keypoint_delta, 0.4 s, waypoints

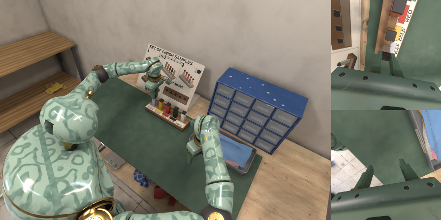R 167 722 423, 0 100 0, 85 0 53, 66. L -27 769 856, 1 100 1, -59 1 -81, 20. Base. Camera 884, 3 72 69, 100 -5 0

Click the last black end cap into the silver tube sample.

R501501502500499500500499500 L500519502504499506493500491 B500500500
